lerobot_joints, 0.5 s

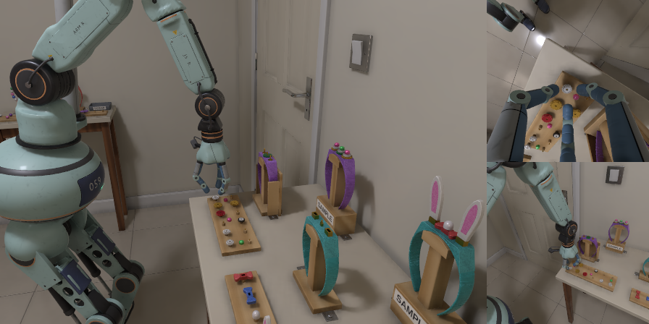R joints -1 36 115 0 21 -17, 427 7 54, 1 0 -100, 95 31 1, 33, tips 0 -24 147, 21 12 147, -21 12 147. Torso joints 279. Base. Camera 596 -917 526, -8 92 -39, 100 9 -1
{"j1.pos": -0.8, "j2.pos": 35.5, "j3.pos": 114.8, "j4.pos": -0.3, "j5.pos": 21.2, "j6.pos": -17.1, "grip.pos": 23, "thumb_x.pos": 0.0, "thumb_y.pos": -24.2, "thumb_z.pos": 146.6, "index_x.pos": 21.0, "index_y.pos": 12.0, "index_z.pos": 146.7, "middle_x.pos": -21.3, "middle_y.pos": 12.2, "middle_z.pos": 146.7, "t1.pos": 278.8, "forward.pos": 0.0, "left.pos": 0.0, "turn_left.pos": 0.0}

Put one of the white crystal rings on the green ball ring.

{"j1.pos": -0.7, "j2.pos": 37.6, "j3.pos": 114.3, "j4.pos": -0.2, "j5.pos": 19.7, "j6.pos": -17.3, "grip.pos": 18, "thumb_x.pos": 0.0, "thumb_y.pos": -20.7, "thumb_z.pos": 145.1, "index_x.pos": 16.5, "index_y.pos": 9.5, "index_z.pos": 144.7, "middle_x.pos": -16.8, "middle_y.pos": 9.7, "middle_z.pos": 144.7, "t1.pos": 278.8, "forward.pos": 0.0, "left.pos": 0.0, "turn_left.pos": 0.0}
